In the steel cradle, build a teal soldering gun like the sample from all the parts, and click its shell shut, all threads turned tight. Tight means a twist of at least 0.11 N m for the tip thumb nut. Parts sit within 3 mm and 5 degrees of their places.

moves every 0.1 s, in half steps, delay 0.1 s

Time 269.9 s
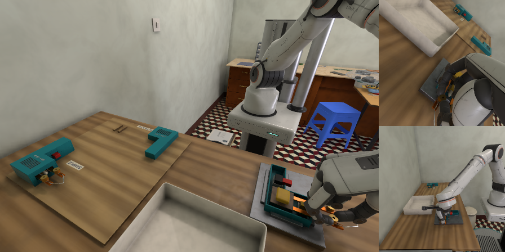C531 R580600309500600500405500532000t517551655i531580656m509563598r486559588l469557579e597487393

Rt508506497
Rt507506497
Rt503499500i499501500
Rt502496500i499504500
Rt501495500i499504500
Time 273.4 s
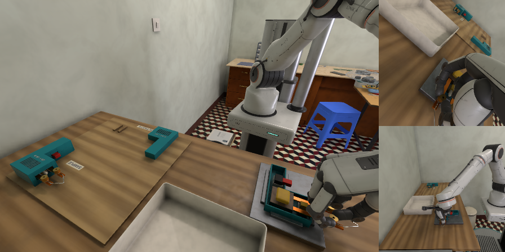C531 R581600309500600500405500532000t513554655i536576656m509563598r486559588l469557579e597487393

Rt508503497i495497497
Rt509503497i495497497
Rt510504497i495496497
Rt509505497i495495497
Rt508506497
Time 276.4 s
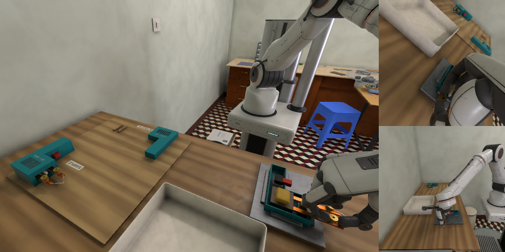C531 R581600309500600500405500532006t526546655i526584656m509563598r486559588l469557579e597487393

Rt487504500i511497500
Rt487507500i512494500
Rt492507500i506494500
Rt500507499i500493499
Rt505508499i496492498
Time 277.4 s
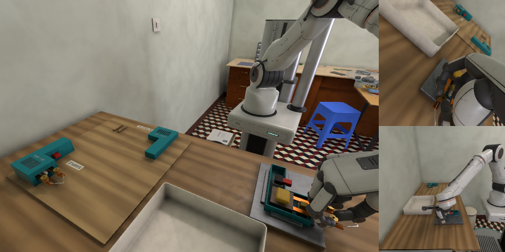C531 R581600308500600500405500532000t513553656i536577656m509563598r486559588l469557579e597487393

Rt509504497i494497497
Rt509505497i495496497
Rt509506497i496495497
hold
Rt505507497
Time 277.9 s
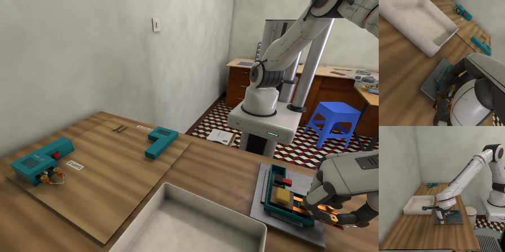C531 R580600309500600500405500532002t522549655i528581656m509563598r486559588l469557579e597487393

Rt502498500i499502500
Rt502495500i499505500
Rt500495499
Rt494498499i504502499
Rt488502500i510498500
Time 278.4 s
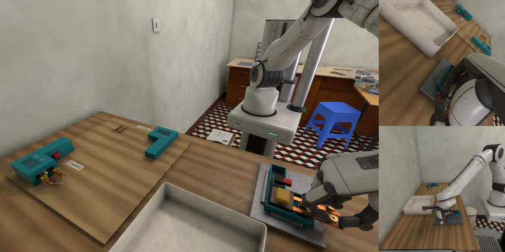C531 R581600308500600500405500532008t526545655i525585656m509563598r486559588l469557579e597487393

Rt487505500i513495500
Rt490507500i509494500
Rt497507500i502494499
Rt503508499i497493498
Rt506508498i495492497
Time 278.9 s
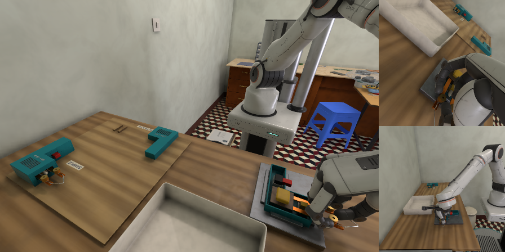C531 R581600309500600500405500532000t511552655i539579656m509563598r486559588l469557579e597487393

Rt506505499
Rt506504499i496496499
Rt507503498i496497498
Rt508503498i496497498
Rt508503497i495497497
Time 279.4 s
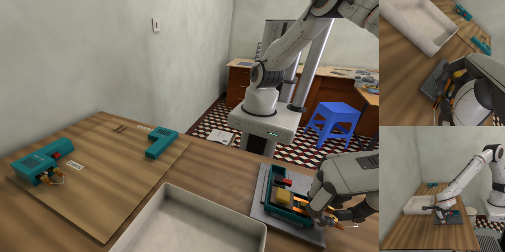C531 R581600309500600500405500532000t514553655i535577656m509563598r486559588l469557579e597487393

Rt509504497i495497497
Rt509505497i495496497
Rt509506497i497495497
Rt507506497
Rt503499500i498501500
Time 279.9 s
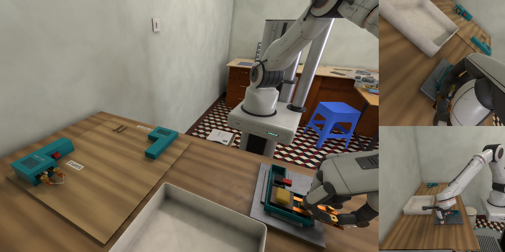C531 R580600309500600500405500532002t523549655i527581656m509563598r486559588l469557579e597487393

Rt502496500i499504500
Rt501495500i499504500
Rt497497499i502503499
Rt491500500i508500500
Rt487504500i512496500
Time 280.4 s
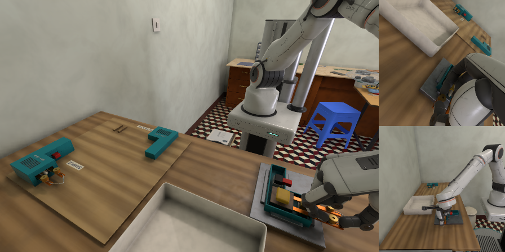C531 R581600308500600500405500532009t525545655i526585656m509563598r486559588l469557579e597487393

Rt488506500i511494500
Rt494507499i505494499
Rt501507499i499493499
Rt505508499i495492498
Rt506506499i495494498
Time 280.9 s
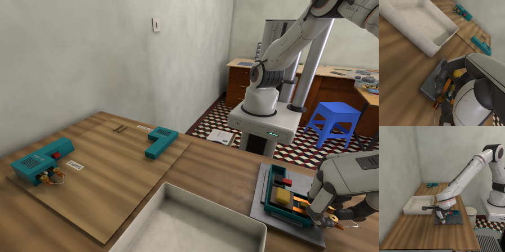C531 R581600309500600500405500532000t511553654i539578656m509563598r486559588l469557579e597487393

Rt506504499
hold
Rt507503498i496497497
Rt508503497i495497497
Rt509503497i494497497
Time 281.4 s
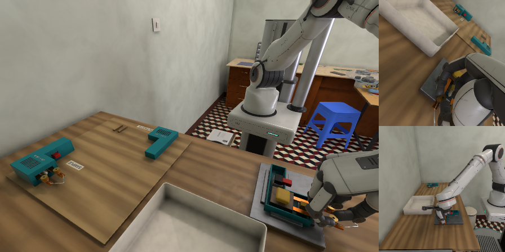C531 R581600309500600500405500532000t514553655i535577656m509563598r486559588l469557579e597487393

Rt510504497i495496497
Rt509505497i496495497
Rt508506497
Rt504500500i498500500
R501498502t502498500i499503500
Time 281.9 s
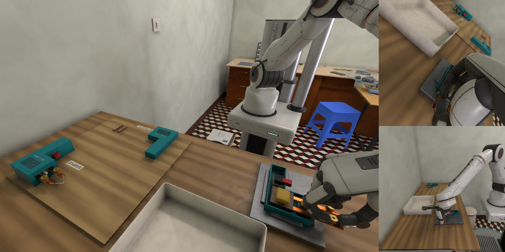C531 R580600309500600500405500532002t524549655i527581656m509563598r486559588l469557579e597487393

Rt501495500i499505500
Rt499496500i501503500
Rt493498500i505501500
Rt488503500i511497500
Rt486506500i512494500
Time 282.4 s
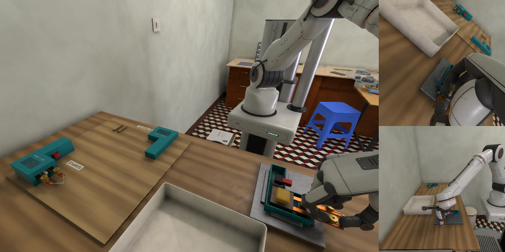C531 R581600308500600500405500532009t524544655i527586657m509563598r486559588l469557579e597487393

Rt491507499i508494499
Rt498507499i501494498
Rt504508499i496493498
Rt506508499i495492498
Rt506504499i496495498
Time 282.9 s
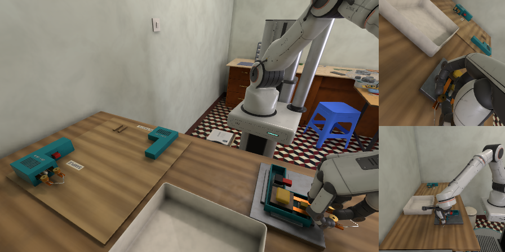C531 R581600309500600500405500532000t512554654i537577655m509563598r486559588l469557579e597487393

Rt506504499
Rt507503498i496497497
Rt508503498i495497498
Rt509503497i494497497
Rt510504497i495496497
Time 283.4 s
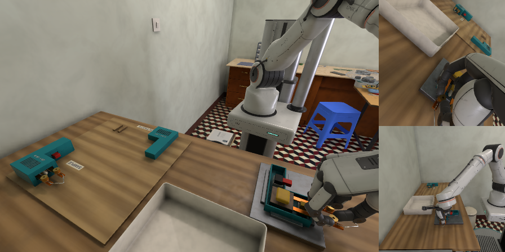C531 R581600309500600500405500532000t516552655i533579656m509563598r486559588l469557579e597487393

Rt510505497i496495497
Rt508506497i497495497
Rt507506497
Rt503499500i499501500
Rt501496500i499504500
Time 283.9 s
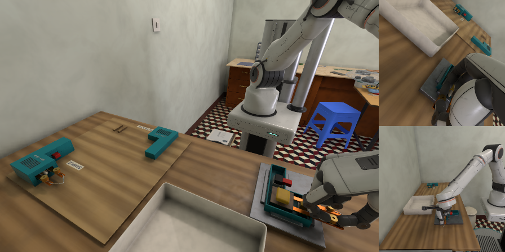C531 R580600309500600500405500532002t526549655i526582656m509563598r486559588l469557579e597487393

Rt500495500
Rt495497500i503502500
Rt489501500i509499500
Rt486505500i513496500
Rt489506500i511495500
